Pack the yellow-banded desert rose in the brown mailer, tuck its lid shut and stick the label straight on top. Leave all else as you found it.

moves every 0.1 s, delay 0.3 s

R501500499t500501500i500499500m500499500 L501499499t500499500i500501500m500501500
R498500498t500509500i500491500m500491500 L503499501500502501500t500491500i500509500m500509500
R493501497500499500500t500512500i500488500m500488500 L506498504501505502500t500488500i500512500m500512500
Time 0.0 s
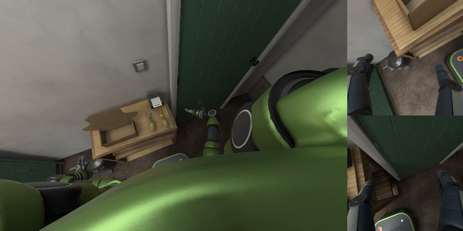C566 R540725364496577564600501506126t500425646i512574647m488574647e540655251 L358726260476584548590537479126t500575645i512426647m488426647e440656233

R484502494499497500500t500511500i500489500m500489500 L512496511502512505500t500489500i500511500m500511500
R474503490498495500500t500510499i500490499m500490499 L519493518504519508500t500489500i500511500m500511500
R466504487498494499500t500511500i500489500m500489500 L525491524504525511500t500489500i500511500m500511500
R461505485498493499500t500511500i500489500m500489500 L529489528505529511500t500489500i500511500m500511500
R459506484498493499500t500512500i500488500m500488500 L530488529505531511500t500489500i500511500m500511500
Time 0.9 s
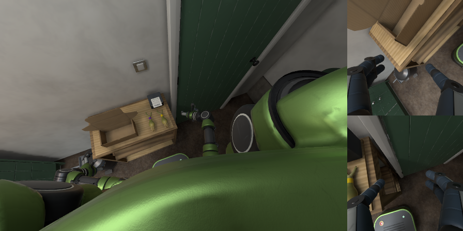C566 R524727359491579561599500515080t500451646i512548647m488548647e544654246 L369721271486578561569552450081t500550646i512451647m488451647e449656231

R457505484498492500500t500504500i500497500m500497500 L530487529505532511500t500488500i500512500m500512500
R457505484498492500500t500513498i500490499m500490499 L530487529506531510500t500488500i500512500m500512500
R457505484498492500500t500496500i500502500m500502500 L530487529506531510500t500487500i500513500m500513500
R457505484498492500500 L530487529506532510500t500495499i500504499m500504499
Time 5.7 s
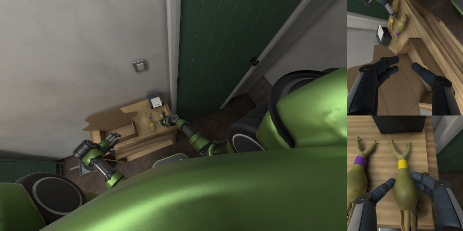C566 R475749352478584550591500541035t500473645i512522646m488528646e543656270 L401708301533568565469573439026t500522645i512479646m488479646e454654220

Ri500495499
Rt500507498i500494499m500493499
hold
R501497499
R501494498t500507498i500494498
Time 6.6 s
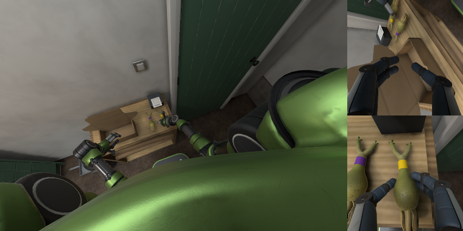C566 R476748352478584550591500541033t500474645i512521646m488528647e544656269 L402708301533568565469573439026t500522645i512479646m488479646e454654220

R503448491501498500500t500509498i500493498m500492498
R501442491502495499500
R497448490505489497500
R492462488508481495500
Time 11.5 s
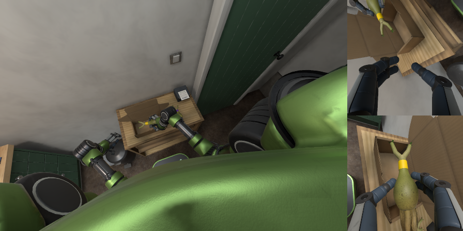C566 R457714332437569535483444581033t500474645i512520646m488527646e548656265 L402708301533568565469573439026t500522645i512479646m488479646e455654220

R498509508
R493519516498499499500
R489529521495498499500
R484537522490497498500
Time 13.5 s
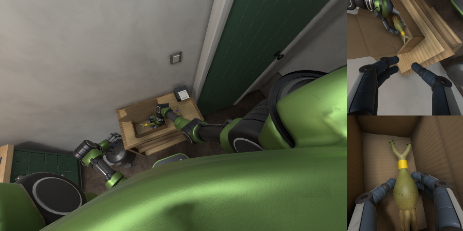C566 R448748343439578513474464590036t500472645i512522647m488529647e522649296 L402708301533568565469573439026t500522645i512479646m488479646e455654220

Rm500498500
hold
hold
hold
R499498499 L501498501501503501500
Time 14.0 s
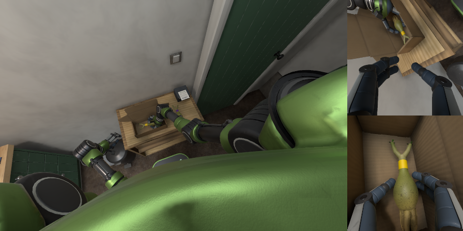C566 R448748343439578513474464590037t500471645i512523647m488528647e522649296 L402708301533568565469573439026t500522645i512479646m488479646e455654220

R496495499 L501497504501506503500
R494486498 L500495508503512506500
R494475497 L500494512504517509500
R497462497 L499492515505522511500
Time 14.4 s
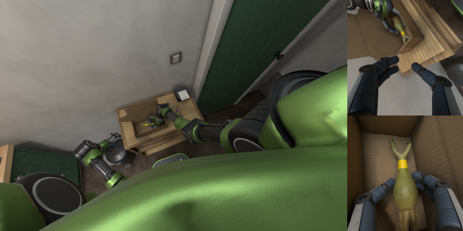C566 R448748343439578513474464590037t500471645i512523647m488528647e522649296 L402708301534568565468573440026t500522645i512479646m488479646e454654220

R501452496501499500500t500504500i500498500m500496500 L499491517505524511500
R510446494504495500500t500505500m500495500 L499491518505525512500
R517445492507490500500t500505500m500495500 L498491519505525512500
R525452490513480500500t500501500m500499500 L498491519506525512500
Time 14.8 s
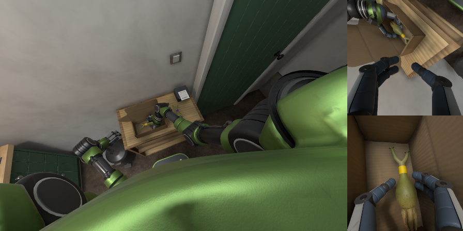C566 R446740342440578514474464590037t500471645i512523647m488527647e526652290 L402706305540569561450572451026t500522645i512479646m488479646e451655222

R528461490519472501500t500504499i500497499m500497499 L498491519506525512500
R530469493522466501500t500502500i500500501m500498500 L498491519506525512500
R529473497523463500500t500503499i500498499m500497499 L498491519505525513500
R527475502523463500500t500506498i500496499m500495499 L498491519505525513500
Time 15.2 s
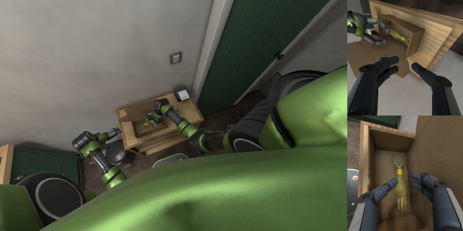C566 R451723340438577512462457582029t500476645i512521647m488523647e534655281 L401704312547571553430566473026t500522645i512479646m488479646e447656225

R525476506523462500500t500500501i500501500m500500501 L498492520505525513500
R524476511523462500500t500499501m500501501 L498492520506525512500
R523477514523462499500 L499492520506525512500
R522477517522462499500 L499493519505525512500
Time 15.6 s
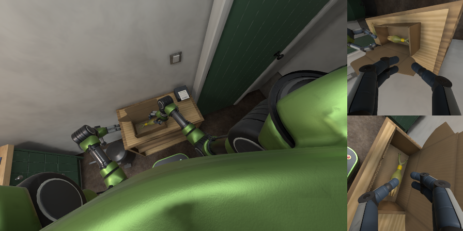C566 R460714339433574506436439547021t500480644i512518646m488519646e539656275 L400701318550575543417556498026t500522645i512479646m488479646e442656230

R521478519522462499500 L499493519505525513500
R520478521522462498500 L499494519505524513500
R520479522523462498500 L499495519505524513500
R519481523523462498500 L499496519505525513500
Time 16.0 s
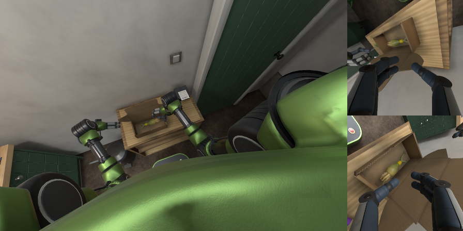C566 R467707344433575496425433500025t500478645i512521647m488520647e540656275 L400699324550580533414544526026t500522645i512479646m488479646e439656234

R519483524523462497500 L500497518505525513500
R518486525523462497500 L500498518505524512500
R518489526523462497500 L500500517505522511500
R517493527522462496500 L500500514504518509500
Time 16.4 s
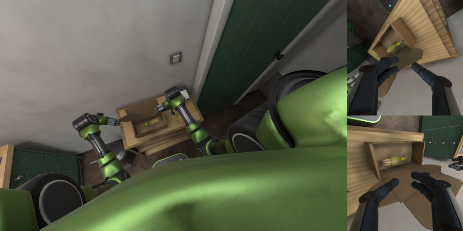C566 R474700351439578487435441453025t500478645i512521647m488520647e540656276 L399698330546586524420529552026t500522645i512479646m488479646e436656238

R517496528522462496500 L500500510503514507500
R515499528522463496500
R515502527521465496500
R512503522518472497500 L501499500
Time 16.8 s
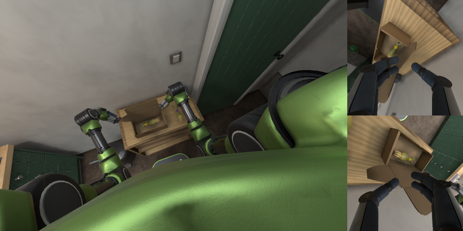C566 R479697360448584483461459417025t500478645i512521647m488520647e539656278 L399698336541590517432517571026t500522645i512479646m488479646e434656241

R509503516513480498500
R505502509508488499500
hold
R501499500
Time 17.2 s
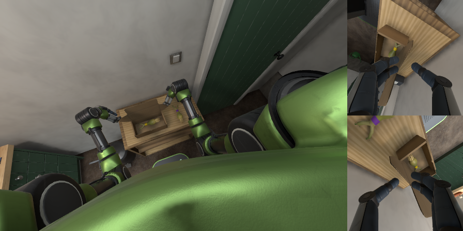C566 R484698368458590484495481402025t500478645i512521647m488520647e539655280 L399698337539591516435515574026t500522645i512479646m488479646e434656242

hold
hold
hold
hold
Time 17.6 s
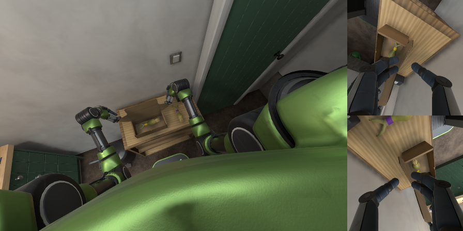C566 R485698370460591486502485401025t500478645i512521647m488520647e539655280 L399698337539591516435515574026t500522645i512479646m488479646e434656242

hold
hold
R500499498
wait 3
R499504499 L502503499
R497508498499500500500 L504508500
R493516497 L507516500499500500500
R491520496 L509521501
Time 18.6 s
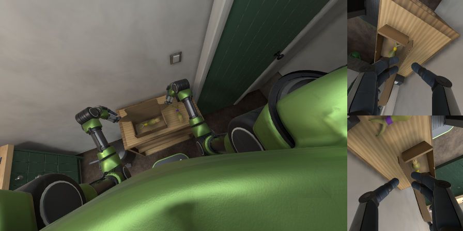C566 R485698370460591486502485401025t500478645i512521647m488520647e539655280 L399698337539590516435515574026t500522645i512479646m488479646e434656242

R490523495 L510524502
R491522495t500504500i500496500m500495500 L510522503t500496500i500504500m500504500
R493518496t500505500i500495500 L508518502i500505500m500505500
R495512497500500500500i500495500m500495500 L507512501t500496500
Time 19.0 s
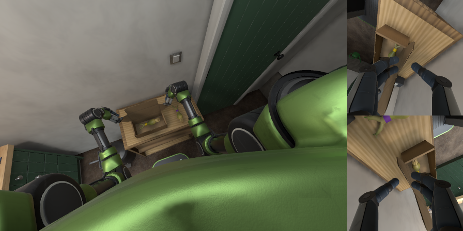C566 R482704369460590485502484401025t500478645i512521647m488520647e539655280 L401704337539591515435516574026t500522645i512479646m488479646e434656241

R497507498t500505500i500495500m500494500 L504507500t500496500i500505500m500505500
Rt500505500i500495500m500495500 Lt500496500i500505500m500505500
Rt500505500i500495500m500494500 Lt500496500i500505500m500505500
Rt500505500i500495500m500499500 Lt500496500i500505500m500505500
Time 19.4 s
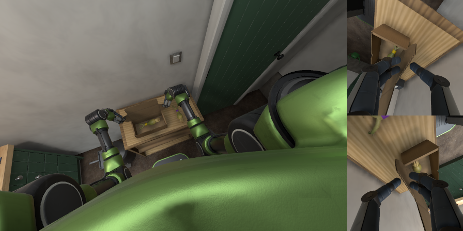C566 R480709368460590485502484401015t500483645i512516647m488515647e539655280 L403709338539591515435516574017t500518645i512484647m488484647e435656241

Rt500505500i500495500 Lt500496500i500505500m500505500
Rt500501500i500495500 Lt500495500i500505500m500505500
Rt500499500i500495500 Lt500501500i500505500m500501500
Rt500503499i500498499m500496499 Lt500499500i500503500m500502499
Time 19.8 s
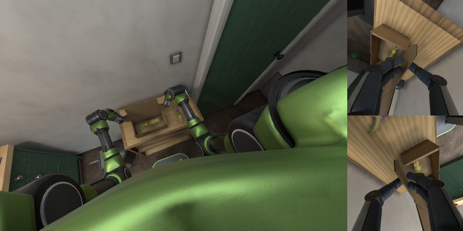C566 R480710368460590485502484401005t500489646i512510647m488513647e539655280 L403710338539591515435516574007t500513645i512490647m488489647e435656241

Rt500508497i500496498m500493498 L501499499t500495498i500503499m500506498
Rt500513494i500494496m500489496 Lt500489496i500505497m500509497
Rt500513494i500493496m500488495 Lt500487494i500507496m500511495
R501499499i500493497 Lm500511495
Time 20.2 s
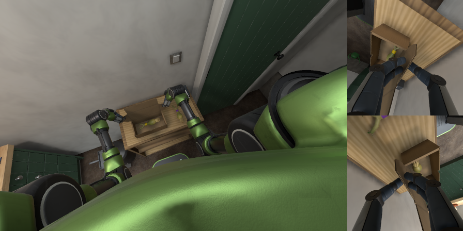C566 R480710368460590485502484401002t500490645i512506646m488512647e539655280 L403710338539591515435516574004t500513646i512494647m488490647e435656241

R502499497500503500500 L501499497500497500500t500489495i500506497m500512495
R503499494501506500500 L502499494501494500500m500512495
R503499490501512501500 L504499491501489500500
R504499487501516502500 L506499488502484499500
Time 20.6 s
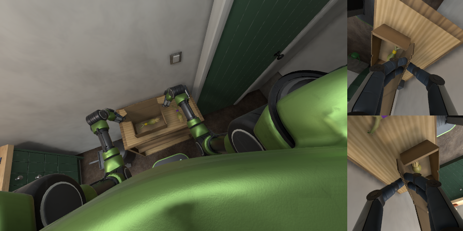C566 R480710368460590485502484401000t500492644i512505645m488511647e539655280 L404710338539591515435516574000t500509644i512496645m488491647e435656241

R504499483501521503500 L509499486503479499500
R502500481501524504500 L512500484504475498500
R500500479502527505500 L515501484505473498500
R497501478503528506500 L517501486506472497500
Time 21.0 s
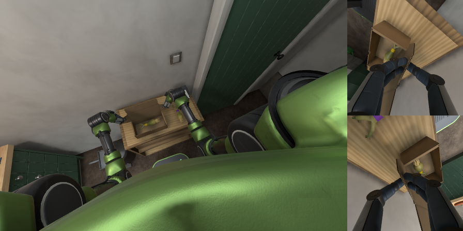C566 R481710365457590492486485402000t500492644i512505645m488511647e541656274 L405710335537590523424515563000t500509644i512497645m488490647e439656235

R495501478503529507500 L519501488507471497500
R492502479504529507500 L521502490508471497500
R490502481504528508500 L521502493509472498500
R488503482505528508500i500492496m500492496 L521502495509473498500i500507497m500508496
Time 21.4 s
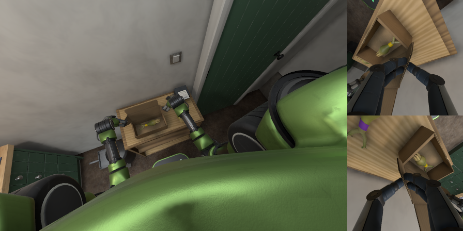C566 R480710359452587509458486410000t500492644i512505645m488509646e546656265 L409710331530587539409514538000t500510644i512496645m488493646e444656224

R487503484507526508500 L520503497510474499500
R488503485509524508500i500490495m500494497 L519503497512476500500i500510496m500506497
R491506485512519508500 L516506495514480502500
R495508484515515509500i500488495m500496498 L514509491518485504500
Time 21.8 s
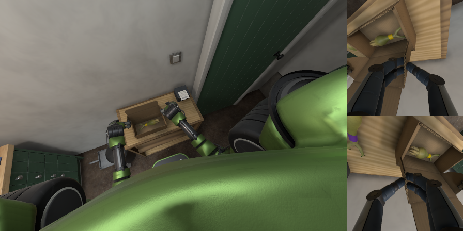C566 R477711354451582529433486427000t500492644i512507646m488508645e551656261 L415711330517583554401514509000t500510644i512494646m488495645e444654215

R500513482520509510500 L512513487522491506500i500512495m500504498
R504517480525504511500 L511517483526496509500
R506522479529500511500 L510522481528500511500
R507526480530497512500 L510526481530503513500
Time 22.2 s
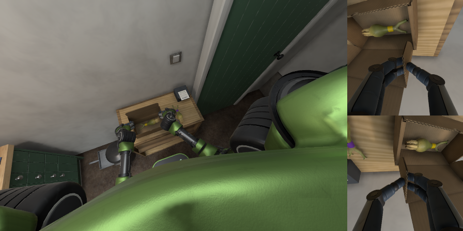C566 R475712350452574548422489439000t500492644i512508646m488507645e554655260 L419712328503574567401511492000t500510644i512493646m488495645e442653209

R505529482530497512500 L509529483530503513500
R505529485529497511500 L509529486529503512500
R504526489526498509500t500510496i500486494m500496499 L507526490526503511500
R503521492522497507500 L505521493522503510500
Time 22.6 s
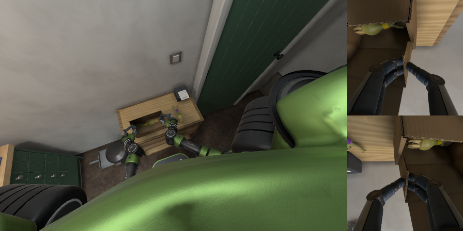C566 R477719345445545570421500438000t500492644i512508646m488507645e562654260 L421719323493546589400500492000t500510644i512494646m488495645e437650201

R502515495516498505500 L504515496516503507500
R501510496511498503500t500508497i500489495m500498499 L503510497510502505500t500492497i500510496m500503499
R500506498506499502500t500503499i500496499m500499500 Lt500497499i500503499m500501500
Rt500499500i500501500m500501500 L502502500503501502500t500501500i500499500m500499500
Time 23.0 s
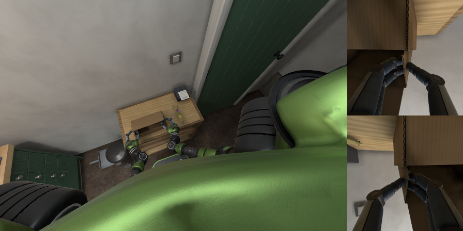C566 R479726341440521577422509438000t500492645i512508647m488507645e555656264 L422726319492520598401491493000t500510644i512493646m488495645e436653208

Rt500498500i500502500m500503500 Lt500502500i500498500m500498500
Rt500497500i500504500m500504500 Lt500503500i500497500m500496500
R500500500t500497499i500505500m500505500 Lt500503500i500496500m500495500
Rt500495500i500505500m500505501 Lt500504500i500494500m500493501
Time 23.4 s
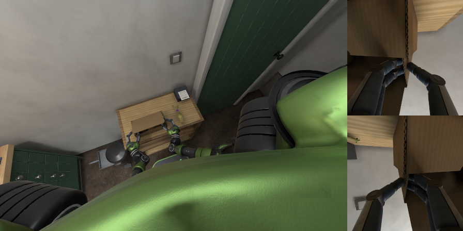C566 R479727341439515578423511437002t500490645i512510647m488508645e552656265 L423727319493515599401489494002t500512645i512492647m488494645e436654211

Rt500495500m500504501 Lt500504500m500493501
Rm500503501 L500500499t500504500i500496500
Rt500499500
Rm500502500 Lt500499500
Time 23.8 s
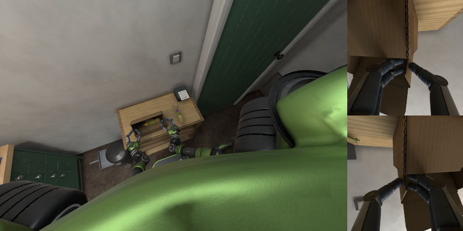C566 R479727340439515578423511437012t500485645i512515647m488513646e552656265 L423727319493515599401488494013t500517645i512487646m488488646e437654211

hold
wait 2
Lt500499500
R500500500
hold
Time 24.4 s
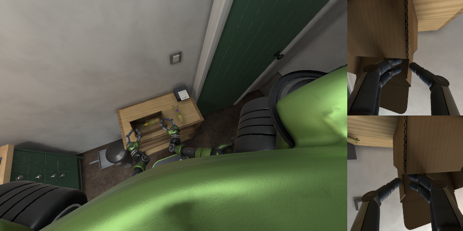C566 R479727341439516578423511437015t500483645i512515647m488516646e552656265 L423727319493515599401488494015t500517645i512485646m488485646e437654212

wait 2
R503498496 L501498495
R507495492 L502495489
R513491484 L502489478499500500500
R516487477499501502500t500495500i500505500m500504500 L501482470497499499500t500504500i500495500m500495500
R515481474495503507500t500492500i500509500m500508500 L494467472492497495500t500513500i500487500m500487500
R509477476490506513500t500492500 L486455481486495491500t500517500i500483500m500483500
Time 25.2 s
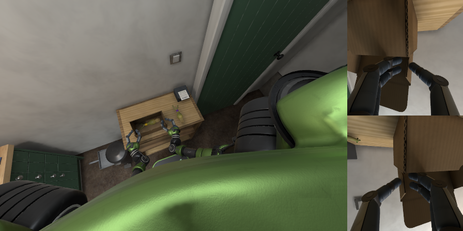C566 R480726338439516578423511437015t500483645i512515647m488516646e555656264 L423726316493515599401488494015t500517645i512485646m488485646e436653208

R501475481487508518500 L478450496481493488500m500486500
R495476487485509520500 L472452509479493487500
R491478491485509520500 L469459521478495486500
R488479494485508519500 L468468528479498486500
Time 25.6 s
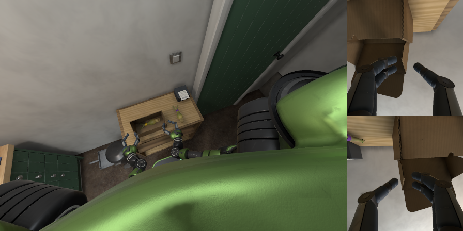C566 R484720331442515580419497441030t500476645i512523647m488523646e566654265 L419715309489529595401495490044t500532645i512470647m488470647e435646191

R487480495486508519500 L468475533480501485500
R484478495486508520500 L472483538479504483500
R480475494484509522500 L477489543477507480500
R477473493482510523500 L488497548475511477500
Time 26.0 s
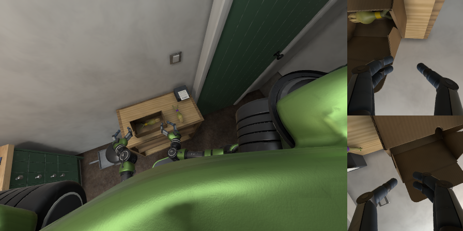C566 R480713329446517583418470452032t500475645i512524647m488523646e568653266 L408704316491553584401508485050t500534645i512467647m488467647e448647192

R474471493480511524500 L500504550474515475500
R474471493480511525500 L513510550474518475500
R473471493480511525500 L524515548475520475500
R473471494480511525500 L534520545476520476500
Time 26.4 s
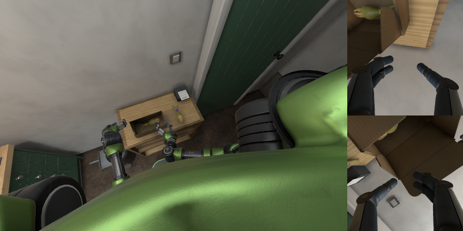C566 R475706327450519585423445467032t500475645i512524647m488524646e568653266 L403703329509570571404524487050t500534645i512467647m488467647e449653209

R473471494480511525500 L542525542478521476500
R472470495480511525500 L547527538479521477500
R472471495480510525500 L550529535480520478500
R473472496480510524500 L550528531482519480500
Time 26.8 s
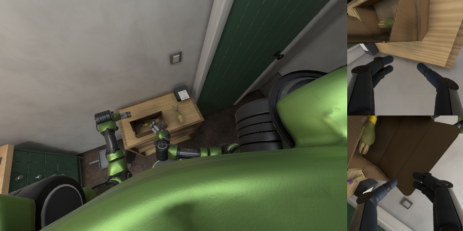C566 R466697325455525586440421491032t500475645i512524647m488524646e566654266 L412709344542579544412548497050t500534645i512467647m488467647e438656237

R475474497481509522500 L548528527483517482500
R478477497483508519500 L543524521486515484500
R483482498487506515500 L535519516489511488500
R488487498491504511500 L525513509493507492500
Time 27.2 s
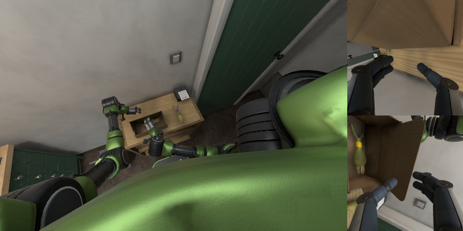C566 R456687323458533584467408520032t500475645i512524647m488524646e559655265 L430719356570571510429570503050t500534645i512467647m488467647e429648269

L515507504496504496500
hold
hold
hold
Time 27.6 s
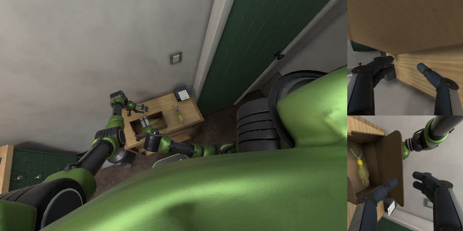C566 R451682323458537582482407533032t500475645i512524647m488524646e556656265 L440724359578562495438578502050t500534645i512467647m488467647e426638286

hold
R499502503498500499500 L500500498
R497505506496500498500
R494510512493500496500 L501501496
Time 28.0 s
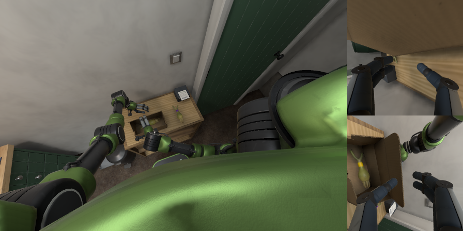C566 R451682323457537582483407533032t500475645i512524647m488524646e556656265 L440725360578562495438578502050t500534645i512467647m488467647e426637287

R492515516492500495500 L501502494
R492518518493500496500 L502503492
R493519517t500504500i500495500m500496500 L502503492
R495515512 L502501494500499500500
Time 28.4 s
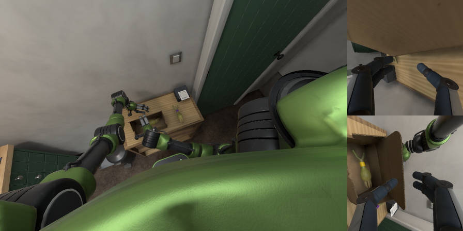C566 R449684326459544580480410539032t500475645i512524647m488524646e551656266 L440725359578562495438578502050t500534645i512467647m488467647e426638286

R497511508t500504500i500495500m500496500 L501501496
Rt500504500i500494500m500495500 L501500497
Rt500504500i500495500
Rt500504500i500494500m500495500
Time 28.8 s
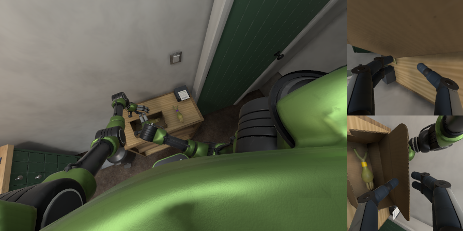C566 R448690331460548578478412542024t500478645i512520647m488520646e548656266 L441726357578562495438578502050t500534645i512467647m488467647e427640284

Rt500504500i500494500m500495500
Rt500504500i500494500m500495500
Rt500504500i500494500m500495500
Rt500504500i500499499m500495500
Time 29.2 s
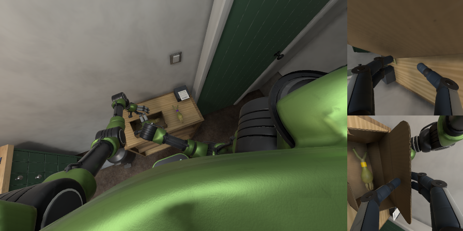C566 R447691331460548578478412542014t500483645i512514647m488515646e547656267 L441726357578562495438578501050t500534645i512467647m488467647e427640284

Rt500504500i500500499m500495500
Rt500504500m500495500
Rt500504500m500495500
Rt500503499i500496499m500497499
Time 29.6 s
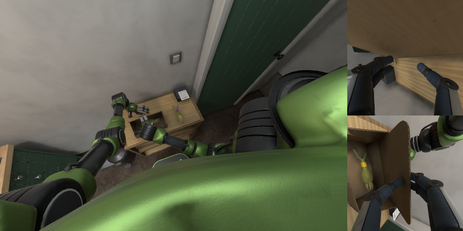C566 R447691331460548578478412542006t500488645i512511647m488509647e547656267 L441726357578562495438578501050t500534645i512467647m488467647e427640284

Rt500512494i500489496m500490495
Rt500520488i500482492m500484491
R501500499t500522487i500481491m500482490
R502503495502500502500m500482490 L502500497
R505506489506500503500 L502500495
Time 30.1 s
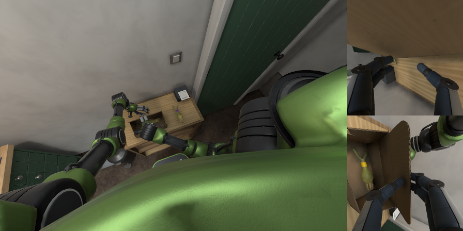C566 R447691331460548578478412542001t500491645i512510646m488507646e547656267 L441726357578562495438578501050t500534645i512467647m488467647e427640284

R507511483511500505500t500520489i500482491 L503501493
R509515479515500507500 L503501492
R509518479518500510500 L503501493
R509519481520500511500 L503501495
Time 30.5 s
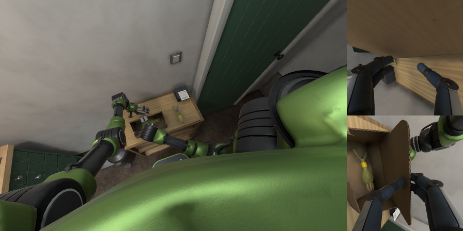C566 R448692330459545580480411540000t500492643i512509646m488506646e551656266 L441726356578562495438578501050t500534645i512467647m488467647e427641282

R507520485522499512500
R506521488524499512500
R504523490526499514500
R503526492528500515500
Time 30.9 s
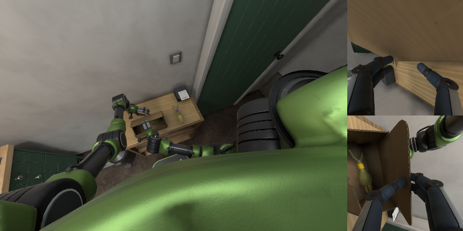C566 R450697324456524587489403521000t500492643i512509646m488507646e558655266 L442727355578562495438578501050t500534645i512467647m488467647e428642281

R502528494527500514500t500518490m500480490
R500528497525499513500
R499528500521499511500t500515493i500479490m500477488
R497527503516499509500 Lt500498500
